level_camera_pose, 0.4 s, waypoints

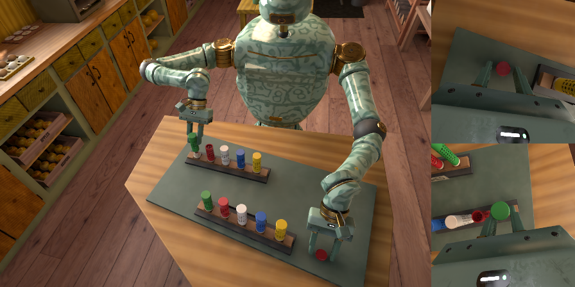R -152 688 654, -18 87 -47, -93 0 36, 27. L 215 778 271, -18 87 -46, -93 0 36, 46. Base. Camera 808, -8 74 67, 99 11 0
R462672413482587453407500536027 L554694318482587454407500536046 B500500500

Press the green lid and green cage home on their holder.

R462673414482587453407500536026 B500499500
